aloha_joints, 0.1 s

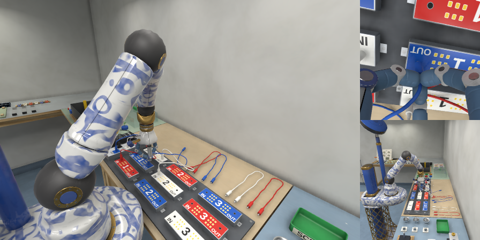R joints 8 35 51 119 -38 44 -5, 386 218 69, -1 1 -100, 33 94 0, 1, tips 0 -8 133, 7 4 134, -7 4 134. Torso joints 569. Base. Camera 42 -385 538, 62 69 -37, 75 -66 1
[0.142, 0.606, 0.884, 2.079, -0.658, 0.771, -0.080, 0.00, 0.000, -0.008, 0.133, 0.007, 0.004, 0.134, -0.007, 0.004, 0.134, 0.569, 0.000, 0.000, 0.000]

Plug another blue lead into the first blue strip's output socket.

[0.140, 0.608, 0.881, 2.079, -0.660, 0.769, -0.078, 0.00, 0.000, -0.002, 0.130, 0.001, 0.000, 0.129, -0.002, 0.001, 0.130, 0.568, 0.000, 0.000, 0.000]
